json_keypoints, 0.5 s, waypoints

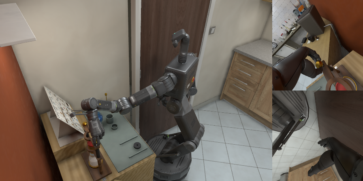R 91 -196 717, -81 -41 -42, 54 -26 -80, 96, tips 15 -12 123, 21 106 124, 4 106 125, -13 107 122, -28 104 102. L 175 791 1129, 0 0 -100, 83 -56 0, 22, tips 15 -27 124, 24 -64 125, 6 -64 125, -10 -42 56, -22 -42 51. Base. Camera -422 1314 2055, 42 -68 -59, -85 -53 0
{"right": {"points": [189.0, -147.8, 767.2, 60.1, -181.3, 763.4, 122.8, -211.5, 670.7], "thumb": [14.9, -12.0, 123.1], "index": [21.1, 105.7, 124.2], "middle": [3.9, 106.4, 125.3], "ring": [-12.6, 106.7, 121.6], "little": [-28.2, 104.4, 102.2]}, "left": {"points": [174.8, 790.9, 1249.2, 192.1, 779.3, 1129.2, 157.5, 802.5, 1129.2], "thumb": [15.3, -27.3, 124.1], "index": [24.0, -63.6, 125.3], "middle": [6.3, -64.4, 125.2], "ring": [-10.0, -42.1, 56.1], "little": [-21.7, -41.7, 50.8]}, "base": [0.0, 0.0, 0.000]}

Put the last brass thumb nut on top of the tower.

{"right": {"points": [188.9, -147.6, 767.2, 59.9, -181.2, 763.4, 122.7, -211.4, 670.6]}, "left": {"points": [175.1, 791.1, 1234.7, 186.2, 783.6, 1114.7, 164.0, 798.5, 1114.7], "thumb": [17.1, -46.8, 118.3], "index": [22.7, -53.7, 122.3], "middle": [6.0, -55.3, 121.8], "ring": [-10.2, -42.3, 55.8], "little": [-21.0, -40.9, 51.5]}}
